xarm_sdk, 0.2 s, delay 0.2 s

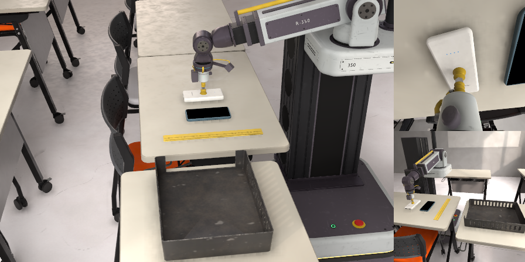R -1 -504 734, 0 0 -100, 100 0 0, 40. Camera 1732 -702 1627, -85 8 -51, 11 99 -2
arm.set_servo_cartesian([-1.0, -503.5, 733.8, 179.9, 0.1, 90.0])
arm.set_gripper_position(850)

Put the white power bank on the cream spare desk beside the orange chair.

arm.set_servo_cartesian([-1.1, -503.6, 763.1, 179.9, 0.1, 90.1])
